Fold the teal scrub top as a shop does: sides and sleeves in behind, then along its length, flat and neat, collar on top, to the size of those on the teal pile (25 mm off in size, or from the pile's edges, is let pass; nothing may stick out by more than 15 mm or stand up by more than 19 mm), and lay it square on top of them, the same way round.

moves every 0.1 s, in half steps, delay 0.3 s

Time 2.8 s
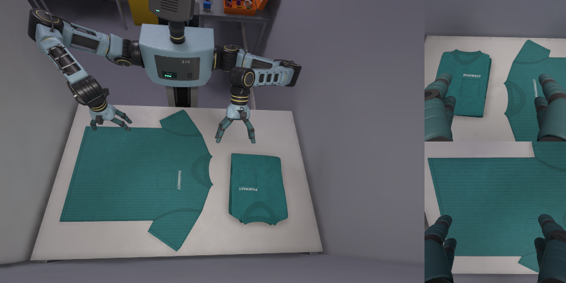C564 R413691353500600500600500504112t519434631i519566631m481566631r481434631e364632413 L536672335502577436400499496112t519566631i519434631m481434631r481566631e592658410

hold
L507504497
hold
hold
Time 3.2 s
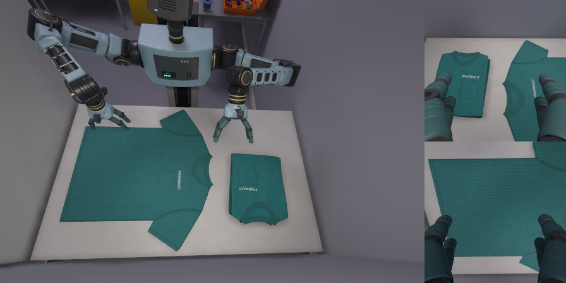C564 R411691354500600500600500504112t519434631i519566631m481566631r481434631e363631413 L534671336503577436400500496112t519566631i519434631m481434631r481566631e592659410

hold
R489508505500506500500t500503500i500497500m500497500r500503500 L493508508501494502500t500497500i500504500m500504500r500496500
R483518506500514500500t500512500i500488500m500488500r500512500 L490522511504488505500t500488500i500512500m500512500r500488500
R476526504500520500500 L487534515508482507500t500488500i500512500m500512500r500488500
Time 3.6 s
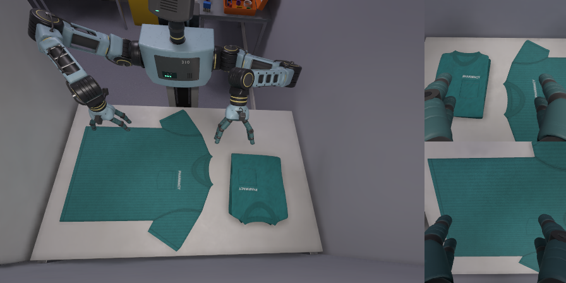C564 R412691353500600500600500504112t519434631i519566631m481566631r481434631e364631413 L535671336502577436400500496112t519566631i519434631m481434631r481566631e592659410

R469530505500524500500t500511500i500489500m500489500r500511500 L486540517509478509500t500489500i500511500m500511500r500489500
R466534507500526500500t500511499i500490499m500490499r500510499 L483546521509474509500t500489500i500511500m500511500r500489500
R462538508500528500500t500511500i500489500m500489500r500511500 L479550522509472509500t500489500i500511500m500511500r500489500
R458540510500532500500t500511500i500489500m500489500r500511500 L478554523511470510500t500489500i500511500m500511500r500489500
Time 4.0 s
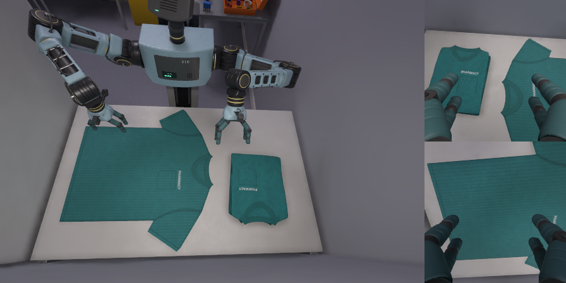C564 R409694354500600500600500495092t519446631i519554632m481554632r481446632e362633414 L533676337505579439401497487092t519554631i519446631m481446631r481554631e591659409

R456544509500534500500t500512500i500488500m500488500r500512500 L478558525512468512500t500489500i500511500m500511500r500489500
R456546509498536501500t500506500i500489500m500489500r500511500 L477562526512466512500t500490500i500511500m500511500r500489500
R454548510498536501500t500505500i500496500m500496500r500504500 L475564528513464514500t500496500i500506500m500506500r500494500
R451550509501538502500t500503500i500495500m500495500r500505500 L474566529513464514500t500486498i500521497m500521497r500479497
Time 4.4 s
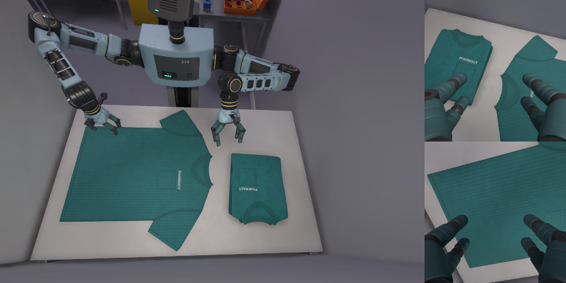C564 R402701355501600500597499478067t519459631i519543631m481543631r481457631e358638417 L530685341510582444405492471067t519541631i519457631m481457631r481543631e590660405

R449552509501540502500t500504499i500496499m500496499r500504499 L474568529513462514500t500496499i500505499m500505499r500495499
R448554510501540502500t500510499i500486498m500486498r500514498 L474570529515462513500t500487497i500519496m500519496r500481496
R448554510500542500500t500503499i500495499m500495499r500505499 L474572529515460515500t500505501i500493501m500493501r500506501e481514471
R446554511498542501500t500499500i500501500m500501500r500499500 L472572530515460515500i500493501m500493501r500507501e481518471
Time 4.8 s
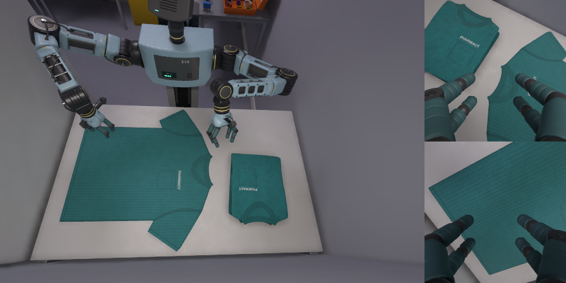C564 R394709356501600500591500457055t519465631i519536631m481536631r481464631e354644420 L526696345514587453413488451041t519529630i519472630m481472630r481528630e587662401

R446556511498542501500 L472574530514460516500e482518475
R446556511501542502500t500497501 L473574532514460516500
R446556511501544502500e490524517 L474574531514458516500
R446556511501544502500 L474574531515458515500
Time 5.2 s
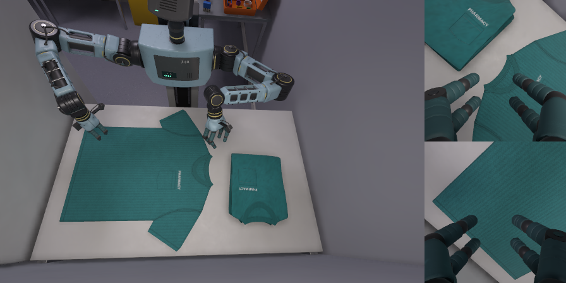C564 R385718357501600500578499437049t519467630i519532631m481532631r481468631e349652424 L521708350516592463428486432049t519533631i519468631m481468631r481532631e584665396

R446554511499542503500 L474574529515460515500
R446554511498542501500 L474572529515460515500
R448552510498542501500 L475572528514460516500
R448552510500540500500 L476570530514462516500
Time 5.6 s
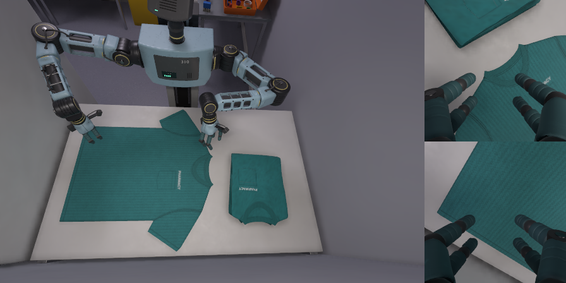C564 R376728358501600500560500420052t519466631i519534631m481534631r481466631e348655427 L517720355515596475447487417051t519534631i519466631m481466631r481534631e581669392

R450550511501538502500 L478568529514464516500
R452548510501538502500 L477564528513464514500
R456546509501536502500 L478562525511466515500
R458544508500534500500 L480558524510468513500
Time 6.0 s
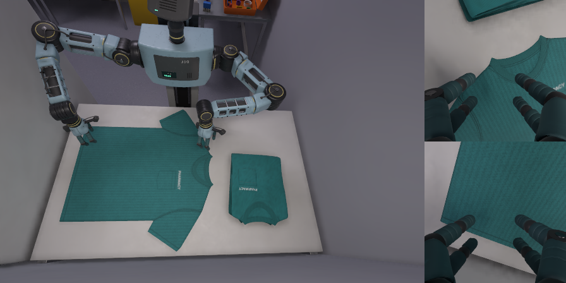C564 R367737359501600500541500409052t519466631i519534631m481534631r481466631e348654428 L512732359511598485467490406051t519534631i519466631m481466631r481534631e579675391

R460542509498532501500 L482556523510470513500
R462538508498530501500 L484552523509472511500
R466534507498528501500 L486548522509474511500
R468530508500526500500 L487544519509476509500
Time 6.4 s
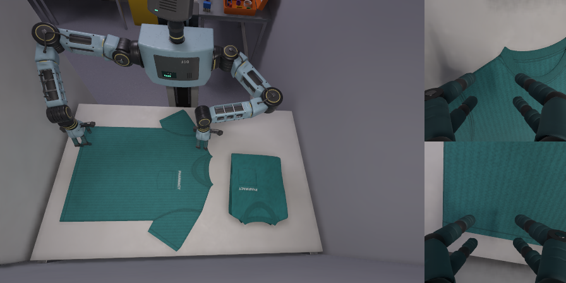C564 R360744360501600500522500402052t519466631i519534631m481534631r481466631e348656428 L509742363506600493486494401051t519534631i519466631m481466631r481534631e578681390

R474526505501522502500 L488538516508478507500
R483518506 L492526512
L497514508502492504500
R497502503498504501500
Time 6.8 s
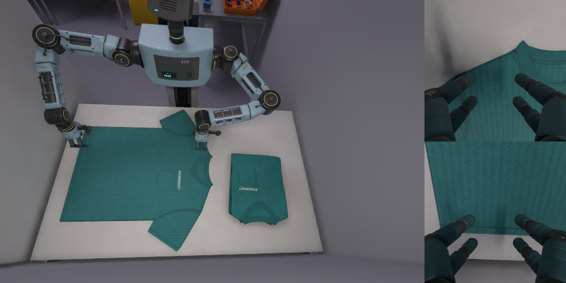C564 R355750361501600500507500400052t519466631i519534631m481534631r481466631e347658428 L506749366502600499500499400051t519534631i519466631m481466631r481534631e577685391

hold
hold
R503498501500500500500
hold
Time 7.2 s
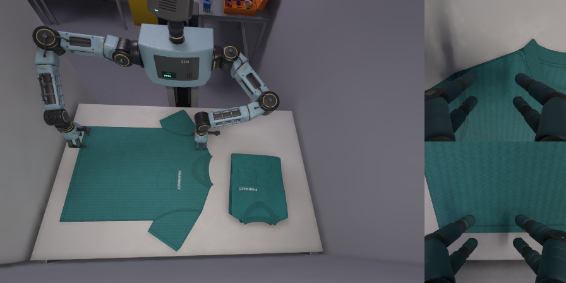C564 R353751361500600500503500400052t519466631i519534631m481534631r481466631e347658428 L505751367500600500504500400051t519534631i519466631m481466631r481534631e577686391

hold
R502498504
hold
hold
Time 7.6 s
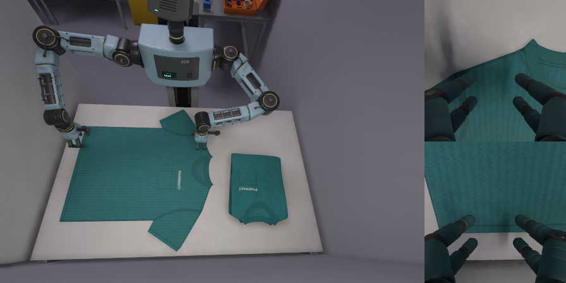C564 R353751361500600500503500400052t519466631i519534631m481534631r481466631e347659428 L505751367500600500504500400051t519534631i519466631m481466631r481534631e577686391

L503498503
hold
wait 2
R503504501 L501506502
R503512501 L501514502
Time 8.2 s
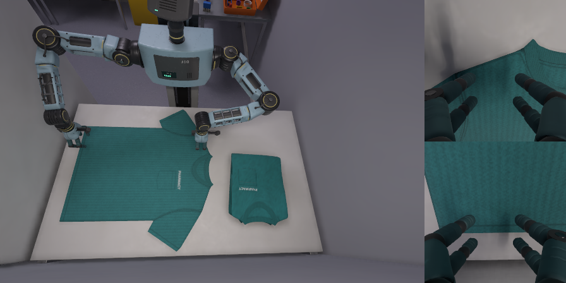C564 R353751361500600500503500400052t519466631i519534631m481534631r481466631e347658428 L505751367500600500504500400051t519534631i519466631m481466631r481534631e578686391

R503520501 L501522502
R500526500 L501528502
R500528500 L500530500
R501530502 L500530500
R501526502 L502528499
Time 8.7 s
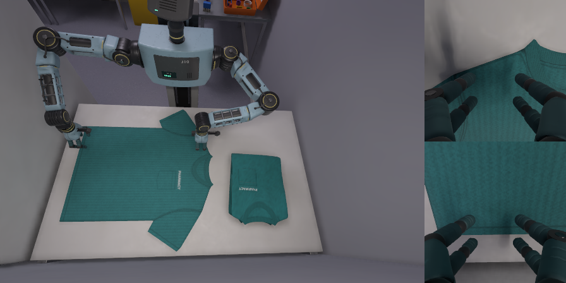C564 R353754361500600500504500400052t519466631i519534631m481534631r481466631e347661427 L505753367500600500504500400051t519534631i519466631m481466631r481534631e577688391

R503522501 L503524501
R503514501 L503516501
hold
hold
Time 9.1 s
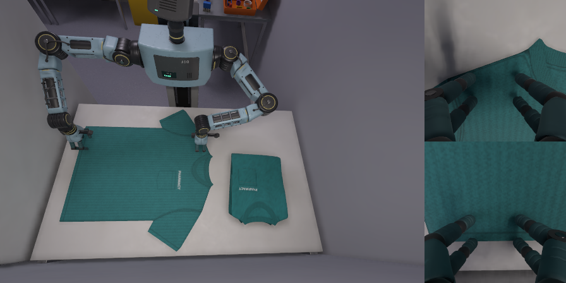C564 R353759361500600500503500400052t519466631i519534631m481534631r481466631e346665427 L505758367500600500504500400051t519534631i519466631m481466631r481534631e576690391

hold
hold
Rt500505500i500495501m500495501r500505501 Lt500495500i500505500m500505500r500495500
Ri500495500m500495500r500505500 L501502502
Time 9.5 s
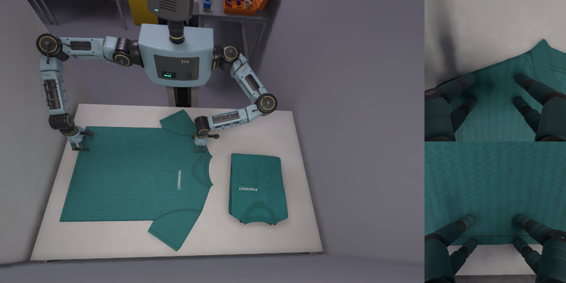C564 R353760361500600500503500400052t519466631i519534631m481534631r481466631e346666427 L505760367500600500504500400051t519534631i519466631m481466631r481534631e576690391

Rt500505500 Lt500495500i500505500
Rt500505500i500495500m500495500r500505500 Lt500495500i500505500m500505500r500495500
R501502502t500505500i500495500m500495500r500505500 Lt500494500i500505500m500505500r500495500
Rt500505500i500495500 Li500505500m500505500r500495500
Rt500505500i500495500m500495500r500505500 Lt500494500i500505500m500505500r500495500
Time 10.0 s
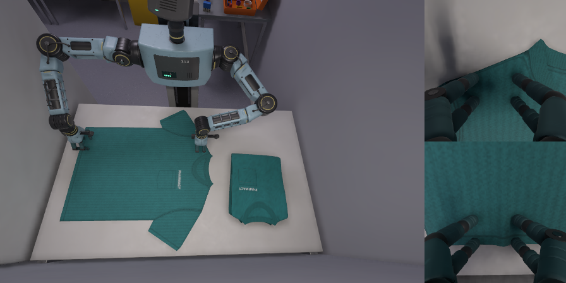C564 R353760361500600500503500400043t519471631i519530631m481530631r481470631e346666427 L505760367500600500504500400042t519529631i519471631m481470631r481530631e576690391

Rt500505500i500495500m500495500r500505500 Lt500494500i500505500m500505500r500495500
Rt500505500i500495500m500495500r500505500 Lt500494500i500505500m500505500r500495500
Rt500505500i500495500m500495500r500505500 Lt500494500i500505500m500505500r500495500
Rt500505500i500495500m500495500r500504500 Lt500494500i500505500m500505500r500495500
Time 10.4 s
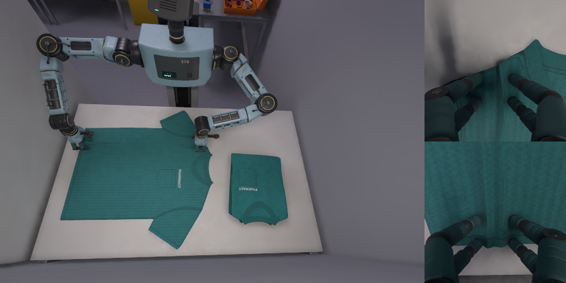C564 R353760361500600500503500400032t519476631i519525631m481525631r481476631e346666427 L505760367500600500504500400030t519523631i519477631m481475631r481525631e576690391

Rt500505500i500495500m500495500r500504500 Lt500494500i500505500m500505500r500495500
Rt500505500i500495500m500495500r500504500 Lt500494500i500505500m500505500r500495500
Rt500505500i500495500m500496500r500504500 Lt500494500i500505500m500505500r500495500
Rt500505500i500495500m500496500r500504500 Lt500494500i500505500m500505500r500495500
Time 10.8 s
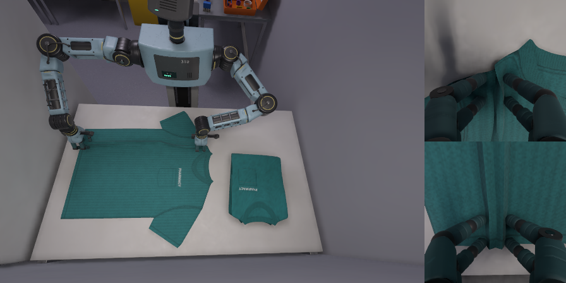C564 R353760361500600500503500400022t519482631i519520631m481520631r481480631e346666427 L505760367500600500504500400018t519516632i519482631m481480631r481519631e576690391

Rt500505500i500495500m500496500r500504500 Lt500493500i500506500m500505500r500495500
Rt500506500i500495500m500496500r500504500 Lt500493499i500506500m500505500r500495500
Rt500506500i500495500m500496500r500504500 Lt500493499i500506500m500505500r500495500
Rt500506500i500494500m500496500r500499500 Lt500498499i500506500m500506500r500495500
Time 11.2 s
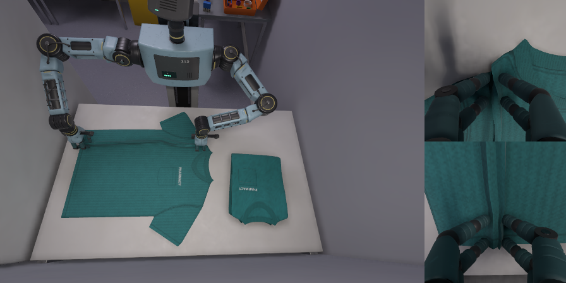C564 R353760361500600500503500400012t519487631i519515631m481516631r481485631e346666427 L505760367500600500504500400008t519510632i519486631m481485631r481514631e576690391

Rt500506499m500496500 Li500505499m500506500r500494500
Rt500506499i500494499m500501500 Li500502499m500507500r500494500
Rt500504498i500494498m500497499r500503499 Lm500507499r500493499
Rt500515492i500478488m500481490r500520491 Lm500508499r500492499
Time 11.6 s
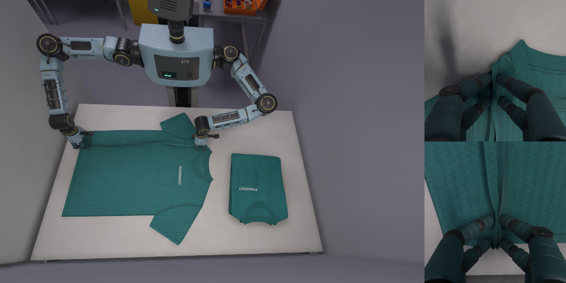C564 R353760361500600500504500400004t519492632i519512632m481512631r481486631e346666427 L505759367500600500504500400004t518509632i519489633m481489632r481510632e576690391

Rt500524485i500464476m500467479r500534480 Lt500496498i500506497m500507497r500493497
Rt500529481i500459469m500463473r500537474 Lt500485492i500523488m500523487r500477487
Rt500528481 Lt500475485i500536476m500536474r500464473
Lt500471481i500541469m500542466r500458465
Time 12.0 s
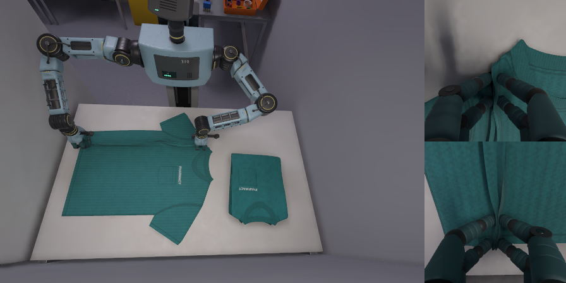C564 R353760361500600500504500400001t518494631i519511631m481509630r481490629e346667427 L505759367500600500504500400003t518508631i519489631m481491633r481509633e576690391

Lt500472482m500541467r500458466
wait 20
R502496504 L503498501
R501490502 L503490501
R501482502 L504482500e501488497
R500472500 L504474500e503482497
R502464499 L504466498
